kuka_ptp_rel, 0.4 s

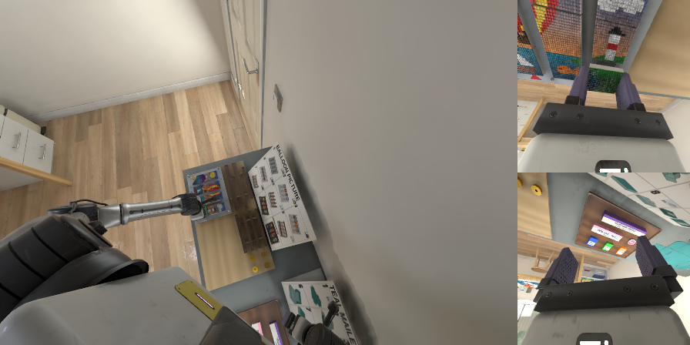R joints -48 -5 0 142 0 -106 1, 75 -210 1077, -20 7 -98, -7 -100 -6, 94. L joints -19 45 -36 96 26 -54 -2, 179 350 875, 0 0 -100, -63 -78 0, 44. Torso joints 672. Base. Camera 207 31 1795, 30 20 -93, 56 -83 0

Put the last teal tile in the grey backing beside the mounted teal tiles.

L: PTP_REL {A1 0.16, A2 -0.11, A3 -0.16, A4 -0.46, A5 -0.06, A6 0.27, A7 -0.42}
L: GRIP(34.7)
